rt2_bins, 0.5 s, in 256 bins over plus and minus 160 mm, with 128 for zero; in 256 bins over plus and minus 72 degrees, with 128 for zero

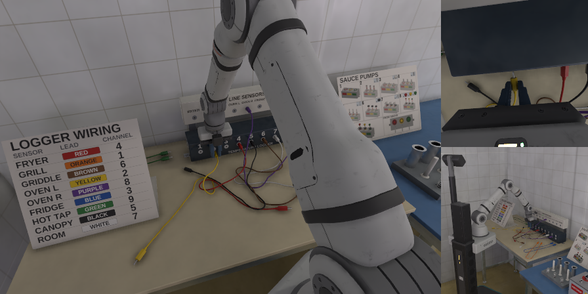R 626 -195 50, 12 -5 -99, -42 -91 0, 14. Base. Camera 70 199 568, 65 -49 -58, -63 -78 -5

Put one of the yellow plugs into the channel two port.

0 139 123 128 128 128 128 255 128 128 128
